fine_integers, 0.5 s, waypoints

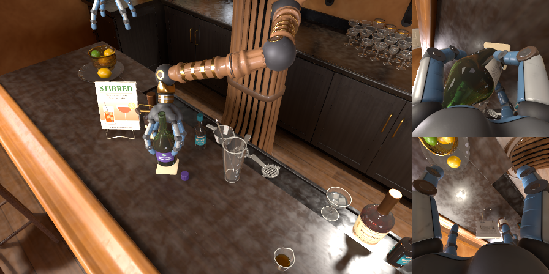R 569 -381 378, 0 0 -100, 0 100 0, 195, tips 0 -110 179, 109 0 179, 0 109 179, -109 0 179. L 788 241 102, 40 36 -85, 0 -92 -39, 89, tips 0 53 178, 54 -1 178, -3 -55 178, -55 0 178. Camera 1240 927 908, -51 -52 -68, -71 70 0
56936,-38075,37767,11,-31392,29,19540,0,-10957,17893,10937,2,17900,3,10937,17900,-10938,3,17899,78822,24079,10171,-26891,1200,-5558,8876,0,5316,17809,5403,-55,17788,-274,-5520,17841,-5538,18,17849

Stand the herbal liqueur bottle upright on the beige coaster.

56892,-38105,37733,8,-31400,43,19540,0,-10956,17894,10936,2,17900,3,10936,17900,-10935,3,17900,78683,24208,10371,-26890,1159,-5577,7394,0,1975,16492,903,-8,15791,-48,-853,15818,-859,12,15804
